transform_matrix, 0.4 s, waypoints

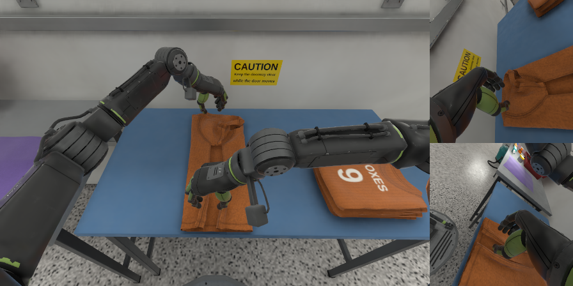R 311 14 833, 0 1 -100, 15 99 1, 36, tips 15 21 124, 21 72 125, 4 72 125, -12 73 121, -27 75 109. L 640 10 868, 18 2 -98, -34 94 -5, 35, tips 15 -22 124, 21 -72 125, 4 -73 125, -12 -73 121, -28 -75 109. Base. Head 0 47. Camera 103 0 1272, 68 0 -73, 0 -100 0
right matrix: -0.989 0.149 0.001 0.311 0.149 0.989 0.008 0.014 0.001 0.008 -1.000 0.833; gripper: 0.036; thumb: 0.015 0.021 0.124; index: 0.021 0.072 0.125; middle: 0.004 0.072 0.125; ring: -0.012 0.073 0.121; little: -0.027 0.075 0.109
left matrix: -0.923 -0.340 0.178 0.640 -0.343 0.939 0.017 0.010 -0.173 -0.046 -0.984 0.868; gripper: 0.035; thumb: 0.015 -0.022 0.124; index: 0.021 -0.072 0.125; middle: 0.004 -0.073 0.125; ring: -0.012 -0.073 0.121; little: -0.028 -0.075 0.109
base: 0.000 0.000 0.000
head: 0.002 0.819

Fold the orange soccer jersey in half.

right matrix: -0.837 0.548 0.006 0.450 0.548 0.835 0.049 -0.057 0.022 0.044 -0.999 0.851; little: -0.028 0.075 0.109
left matrix: -0.749 -0.656 0.092 0.640 -0.660 0.751 -0.018 0.064 -0.058 -0.074 -0.996 0.869
head: 0.000 0.820
